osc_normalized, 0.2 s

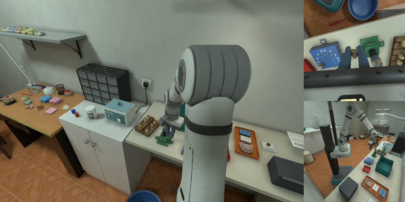R 467 -127 134, -1 0 -100, 78 63 -1, 14. Base. Camera 7 123 692, 79 -26 -56, -31 -95 0

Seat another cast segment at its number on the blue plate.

[-0.139, -0.299, -0.030, 0.009, -0.008, 0.014, 0.82, 0.000, 0.000, 0.000]
